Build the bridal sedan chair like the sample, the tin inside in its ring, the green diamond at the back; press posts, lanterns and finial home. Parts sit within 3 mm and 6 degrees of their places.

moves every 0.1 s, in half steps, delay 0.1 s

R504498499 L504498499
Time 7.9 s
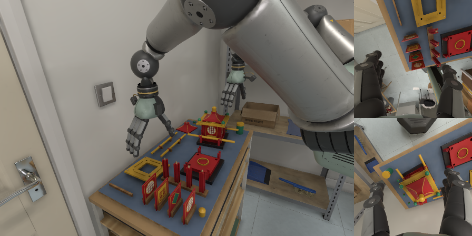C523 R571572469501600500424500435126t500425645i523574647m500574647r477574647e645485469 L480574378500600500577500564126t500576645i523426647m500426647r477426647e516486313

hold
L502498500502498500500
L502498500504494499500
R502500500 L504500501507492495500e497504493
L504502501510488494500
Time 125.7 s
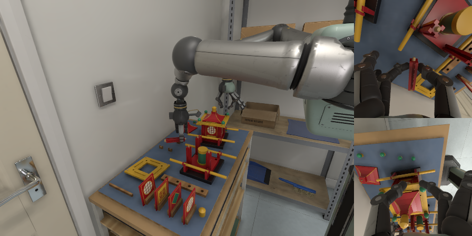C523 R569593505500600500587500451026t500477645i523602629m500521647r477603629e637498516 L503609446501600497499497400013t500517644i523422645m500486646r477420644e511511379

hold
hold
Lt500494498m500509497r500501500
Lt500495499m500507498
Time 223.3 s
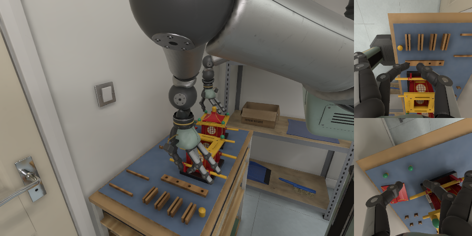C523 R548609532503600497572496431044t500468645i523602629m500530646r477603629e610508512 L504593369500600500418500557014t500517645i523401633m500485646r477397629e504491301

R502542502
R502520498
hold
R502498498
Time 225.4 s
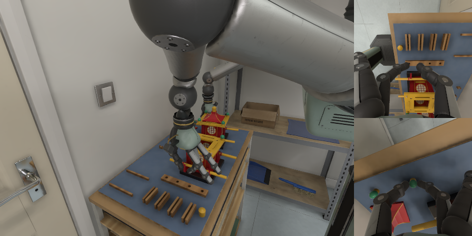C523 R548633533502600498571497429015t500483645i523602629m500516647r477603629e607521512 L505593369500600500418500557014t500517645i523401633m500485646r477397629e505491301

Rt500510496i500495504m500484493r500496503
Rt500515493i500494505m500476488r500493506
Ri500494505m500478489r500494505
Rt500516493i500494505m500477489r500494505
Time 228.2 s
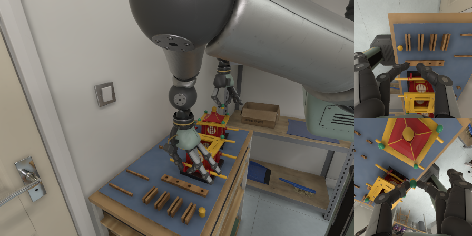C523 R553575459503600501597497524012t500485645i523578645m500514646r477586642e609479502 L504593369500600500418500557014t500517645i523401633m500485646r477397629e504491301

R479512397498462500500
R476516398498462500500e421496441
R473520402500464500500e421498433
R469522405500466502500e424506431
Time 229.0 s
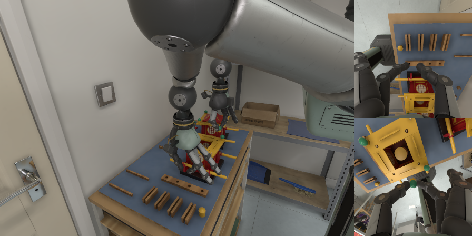C523 R540584416503600502574497568012t500485645i523578645m500514646r477586642e576479474 L504594369500600500418500557014t500517645i523401633m500485646r477397629e504491301

R459540429500494502500
R469538446
R482532469e475534474
R494524490
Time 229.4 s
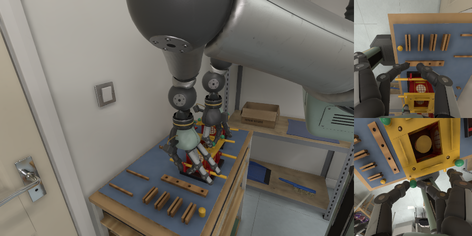C523 R532593401503600502570497571012t500485645i523578645m500514646r477586642e565486458 L504594369500600500418500557014t500517645i523401633m500485646r477397629e504491302

R500512500
hold
hold
hold
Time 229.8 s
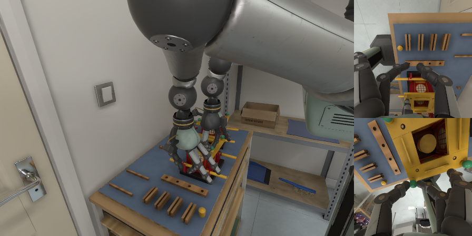C523 R531595401502600502571497571012t500485645i523578645m500514646r477586642e563489457 L504594369500600500418500557014t500517645i523401633m500485646r477397629e504491302

R504500499
R504504499502500500500
R504506501
R502506500
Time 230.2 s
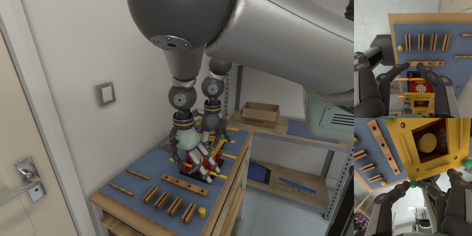C523 R531596401502600503571497571012t500485645i523578645m500514646r477586642e563490456 L504594369500600500418500557014t500517645i523401633m500485646r477397629e504491301

R504508501
R504508501
R504508501
R502506500
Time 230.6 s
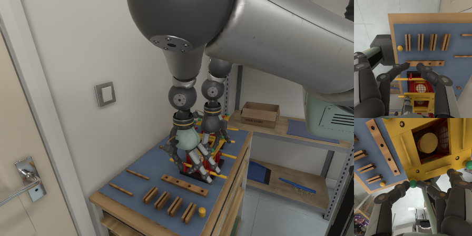C523 R531598401502600503571497571012t500485645i523578645m500514646r477587642e562491456 L504594369500600500418500557014t500517645i523401633m500485646r477397629e504491302

hold
hold
Rt500511495i500499500m500482492r500502499
R502496498t500504499i500499500m500494498r500501500
Rt500499500i500501500m500501500
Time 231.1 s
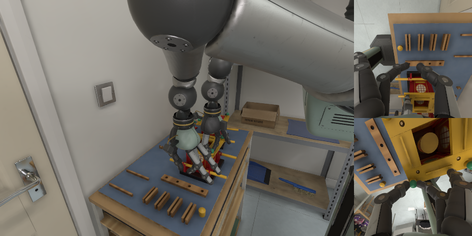C523 R531599401502600503571496571012t500485645i523578645m500515646r477587641e562491456 L504594369500600500418500557014t500517645i523401633m500485646r477397629e504491302

Ri500501500
Rt500499500
Rt500499500m500500499
Rt500497500i500501499m500502500
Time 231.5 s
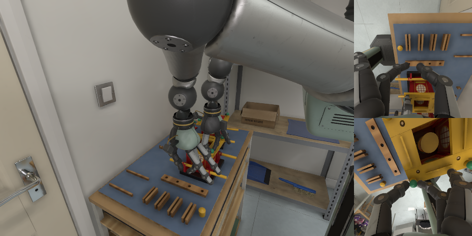C523 R531598400502600503571496571016t500483645i523579645m500517647r477586642e562491456 L504594369500600500418500557014t500517645i523401633m500485646r477397629e504491302

Rt500494500i500509495m500505500r500507495
Ri500516491r500506496
R503500503i500516490m500502500r500511492
Ri500514490r500508494
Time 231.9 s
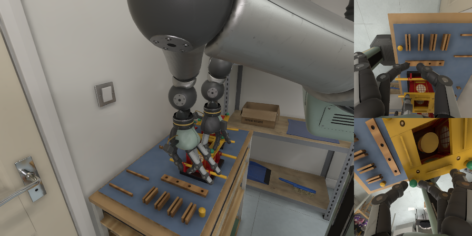C523 R531598400502600503571496571024t500479645i523586641m500520646r477588641e562491456 L504594369500600500418500557014t500517645i523401633m500485646r477397629e504491302

R504498501i500510493r500511491
hold
R504498501i500503497r500508493
R504490501t500497500i500501499m500504500r500507494
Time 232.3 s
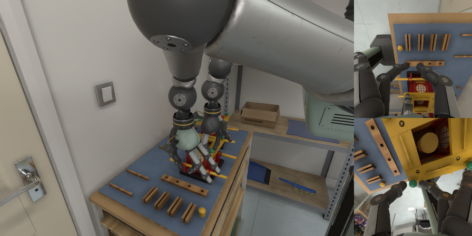C523 R531598401502600503571497571026t500477645i523601630m500521646r477597634e562491456 L504594369500600500418500557014t500517645i523401633m500485646r477397629e504491302

R503474503t500493500i500501499m500507500r500504496
R496462518t500491500m500509500r500504496
R484456542r500501499
R472458567500506502500r500501499
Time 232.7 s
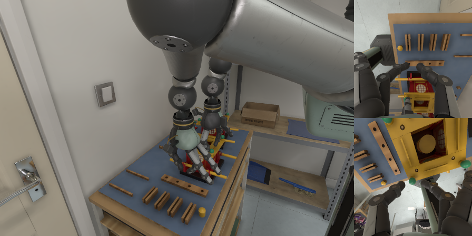C523 R530594402502600503571496571037t500472645i523602629m500527646r477602630e564488457 L504594369500600500418500557014t500517645i523401633m500485646r477397629e504491302

R467468589500514502500
R466476601499524504500
R470482604499534506500
R474488603498544508500
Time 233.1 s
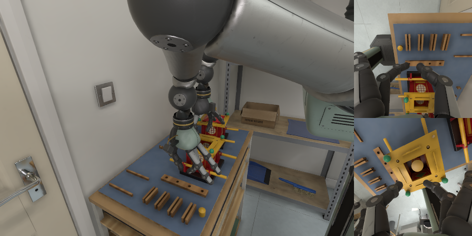C523 R523587420501600502578498563045t500468645i523602629m500530646r477602629e570484468 L504594369500600500418500557014t500517645i523401633m500485646r477397629e504491302

R478490606496552509500
R482492605496556509500
R484496607496558509500
R487500608493558511500e541516555
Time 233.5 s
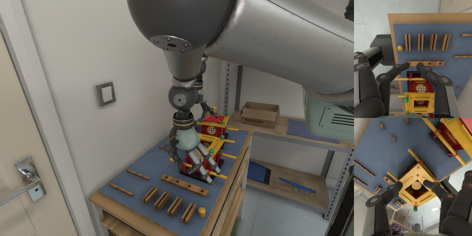C523 R517585443495600500595504530045t500468645i523602629m500530646r477602629e578487483 L504594369500600500418500557014t500517645i523401633m500485646r477397629e504491301

R492502607491558510500
R494504605492558508500
R498506608492558508500
R500508609490558508500
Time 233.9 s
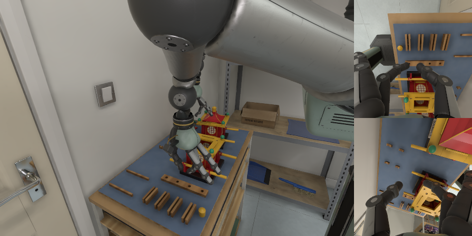C523 R514586466489599498598511485045t500468645i523602629m500530646r477602629e588491495 L504594369500600500418500557014t500517645i523401633m500485646r477397629e504491301

R504512608488558508500
R506514606488558508500
R510516607488558508500e540530532
R513518606486556507500e537528527
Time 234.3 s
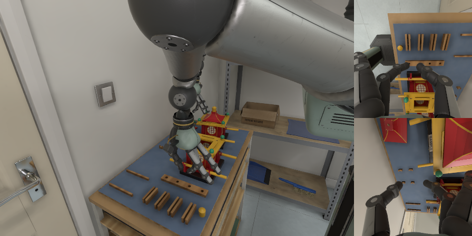C523 R514589490482598496581513443045t500468645i523602629m500530646r477602629e598497504 L504594369500600500418500557014t500517645i523401633m500485646r477397629e504491301

R515522602484556507500e533532524
R517526603484558507500e530534521
R520530601484556507500
R525536598484552507500
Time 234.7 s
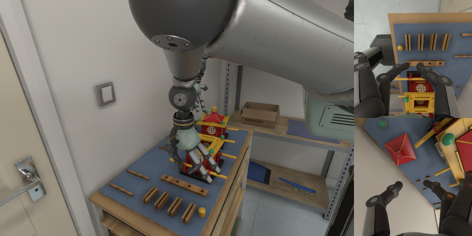C523 R516593510476597494553508416045t500468645i523602629m500530646r477602629e607504510 L505594369500600500418500557014t500517645i523401633m500485646r477397629e505491301

R527542595484550507500
R526548590487542505500
R530558583489532504500
R527566570493522503500
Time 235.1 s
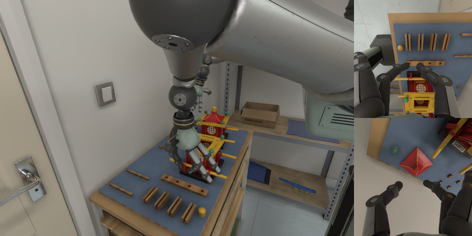C523 R522603534470595493513497401045t500468645i523602629m500530646r477602629e612513513 L505593369500600500418500557014t500517645i523401633m500485646r477397629e505491301

R521572552498512502500
R513564532
R509550514
R505528503500500500500
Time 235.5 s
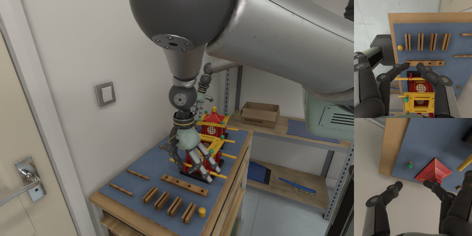C523 R526619547468594493503493400045t500468645i523602629m500530646r477602629e609523513 L505593369500600500418500557014t500517645i523401633m500485646r477397629e504491301

R503510497
hold
hold
hold
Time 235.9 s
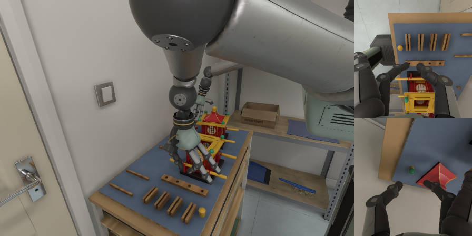C523 R527623547468594492503493400045t500468645i523602629m500530646r477602629e608525512 L505593369500600500418500557014t500517645i523401633m500485646r477397629e505491301

hold
hold
R501496496
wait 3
R502510498t500504500m500497500
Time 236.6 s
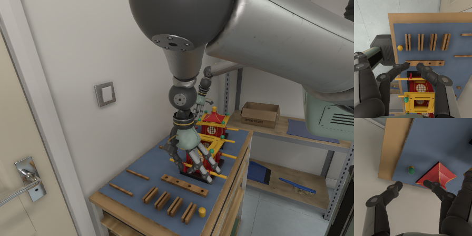C523 R527623547468594492503493400045t500468645i523602629m500530646r477602629e608525512 L505593369500600500418500557014t500517645i523401633m500485646r477397629e505491301

R505522497t500505500m500495500
R505532497t500505500
R504536499t500505500m500495500
R502534498t500505500m500495500
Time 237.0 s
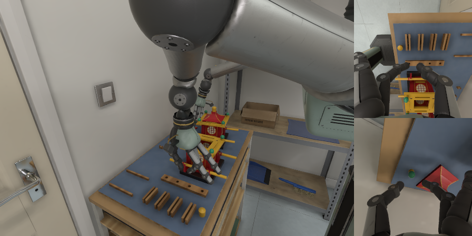C523 R527626547468594492503493400039t500471645i523602629m500527646r477602629e607528512 L505594369500600500418500557014t500517645i523401633m500485646r477397629e505491301

R503526497t500505500m500495500
R501512496t500505500m500495500
Rt500505500m500495500
Rt500505500m500495500
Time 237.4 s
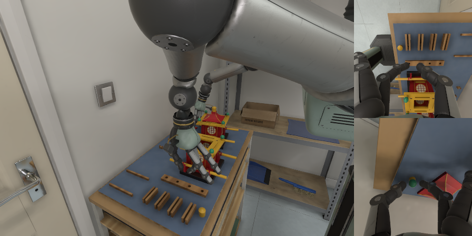C523 R527633547468594492503493400027t500477645i523602629m500521646r477602629e606531510 L504594369500600500418500557014t500517645i523401633m500485646r477397629e505491301

Rt500505500m500495500
Rt500505500m500495500
Rt500505500m500495500
Rt500501500m500499500
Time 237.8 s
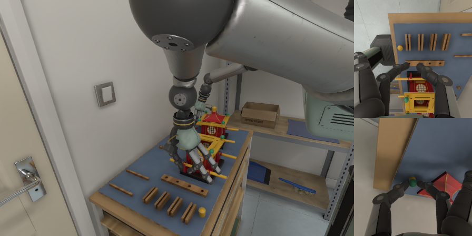C523 R527633547468594492503493400016t500482645i523602629m500516647r477602629e606531510 L505593369500600500418500557014t500517645i523401633m500485646r477397629e505491301

Rt500506497i500498502m500490496r500498502
Rt500512495i500494505m500481492r500494505
Rt500516493i500494505m500476488
Ri500494505r500494505
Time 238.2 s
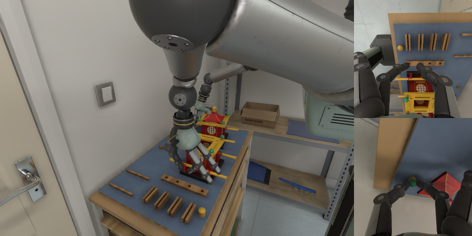C523 R527633547468594492503493400014t500483645i523602630m500515647r477602630e606531510 L505593369500600500418500557014t500517645i523401633m500485646r477397629e505491301

Ri500494505m500477489r500494505
R502496498i500493505r500493505 L502498500t500499500m500501500
R503482497i500493505r500493505 L510496509t500496500m500504500
R501462496i500493504r500493504 L520492521500504500500
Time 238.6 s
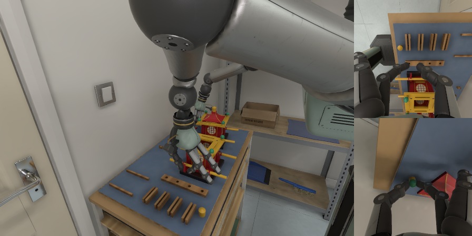C523 R527633547468594492503493400012t500484645i523593637m500514646r477593637e606531510 L505593369500600500418500557014t500517645i523401633m500485646r477397629e504491301

R496438491i500494504r500493504 L535488537500514500500t500496500m500504500
R490420481500498500500e505450507 L548484552502524500500t500496500m500504500e492476562
R481412467500490498500i500495503r500494503 L557482562502534500500t500496500m500504500
R472412452501484496500i500498501r500494503 L560482569500540500500t500496500m500504500
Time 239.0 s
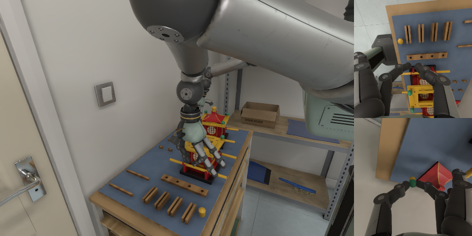C523 R526621545468594493503493400012t500484645i523586642m500514646r477585642e609524513 L511591377500600500424500565006t500512645i523401633m500489646r477397629e503488310

R465420437503476497500 L562486572500544500500t500496500m500504500
R463428428503472497500i500499500r500496502 L562490570500544500500t500496500m500504500e505480594
R465438420501468496500 L558496561500534500500t500497499i500497497m500505498r500501501e507486586
R465444412501466496500 L548502552500522500500t500488494i500499499m500520490r500504503e506496573
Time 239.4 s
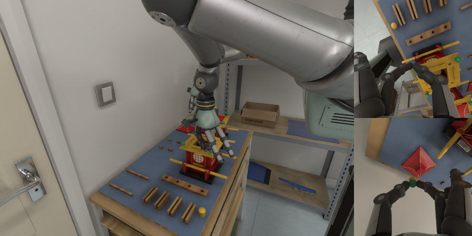C523 R519606535471595490517495402012t500484645i523584643m500514646r477580644e606513511 L523589391500600500445500584000t500509645i523401633m500493647r477397629e503483330

R470454407500466498500i500497501 L530512531502510498500t500492497i500506505m500513494r500506505e501508548
R473460402500466498500 L513518513502504498500t500497499i500506505m500504498r500506505
R478466399498468498500i500496501 L504512501t500498499i500503502r500506505
R482472393498466498500 Lt500498499i500500499r500506505
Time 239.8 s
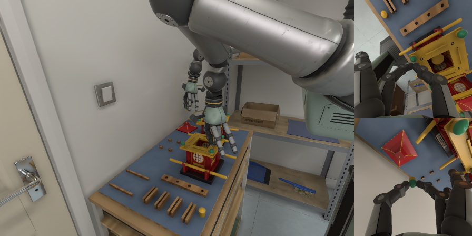C523 R512594513477596483544495410012t500484645i523580644m500514646r477578645e600506507 L532591401500600500458500591000t500508645i523406637m500495646r477402633e504483341

R490478393498466500500 Li500498498m500504498
R496482394498468502500 L502498498i500501500r500501501
R502488394498466502500 Li500503502r500498498
R508492393498466502500e477488482 Lt500498499i500503502
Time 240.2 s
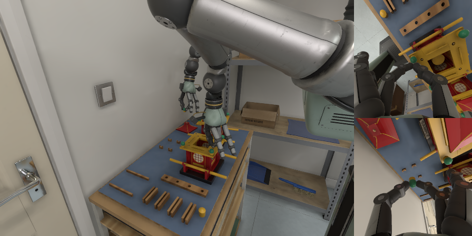C523 R509589491482596477565494424012t500484645i523577645m500514646r477578645e595502504 L532591401501600501458500591000t500508645i523407636m500494646r477407637e503483342

R516498395496468501500e483490486
R520500394496468501500 Lr500496497
R526506397496474501500
R531512400498480502500
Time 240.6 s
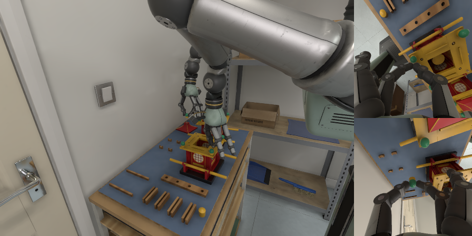C523 R511588467488595471582493443012t500484645i523577645m500514646r477578645e592500501 L532591401501600501458500591000t500508645i523409638m500494646r477409638e503483342

R538518408498486502500
R536522424
R526526451498498500500
R516526475
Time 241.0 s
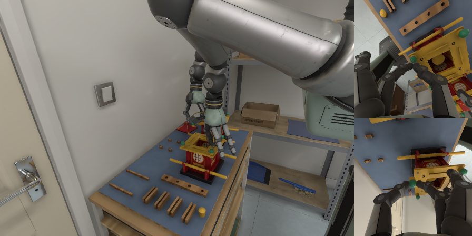C523 R518592448490594469587493452012t500484645i523577645m500514646r477578645e591503501 L532591401501600501458500591000t500508645i523409638m500494646r477406636e503483342

R507516489
R503504497
Lt500499499
hold
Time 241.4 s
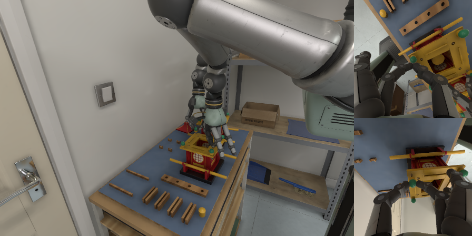C523 R520596445491594468588492452012t500484645i523577645m500514646r477578645e590505501 L532591401501600501458500591000t500508645i523409638m500494646r477406636e503483342

L502500498
R502500502500500498500 L502504498t500498499m500503499
R503504505503500497500 L500510498498498500500
R504506501 L500512498
R502506498 L502510498
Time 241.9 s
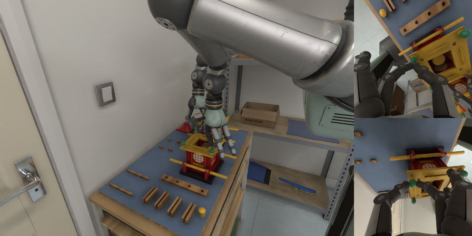C523 R520596445492595469588492452012t500484645i523577645m500514646r477578645e590505501 L532593401501600500458500591000t500509644i523409638m500494646r477406636e503484342

R502506498 L502508498
R502506498 L502506498
R502508498 L502504498
R502508500 L502502498
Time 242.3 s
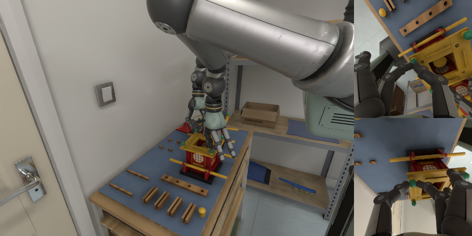C523 R520598445492595469588492452012t500484645i523577645m500514646r477578645e589506501 L532595401501600500457501590000t500509644i523409638m500494646r477406636e503486343

Lt500495498i500498499m500507497r500497498
Li500496498r500496497
Li500496497m500508497
hold
